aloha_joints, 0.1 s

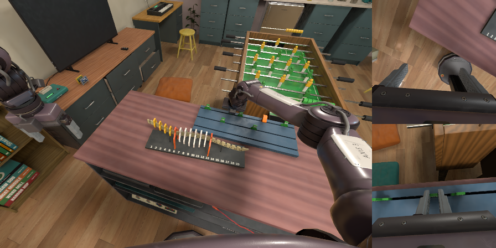R joints 71 32 -88 49 -46 -26 -59, 725 -335 58, 48 -22 -85, -41 -91 0, 17. L joints 136 58 -136 100 -81 21 124, 472 367 265, 0 0 -100, 0 -100 0, 110. Torso joints 831. Base. Head -7 50. Camera 134 -8 677, 64 -7 -77, -11 -99 0
[2.370, 1.018, -2.380, 1.748, -1.408, 0.362, 2.168, 1.00, 1.243, 0.561, -1.531, 0.848, -0.807, -0.446, -1.024, 0.15, 0.831, 0.000, 0.000, 0.000, -0.114, 0.869]

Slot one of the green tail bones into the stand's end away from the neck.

[2.371, 1.020, -2.380, 1.751, -1.409, 0.361, 2.168, 1.00, 1.287, 0.610, -1.509, 0.934, -0.880, -0.465, -1.003, 0.00, 0.831, 0.000, 0.000, 0.000, -0.114, 0.869]
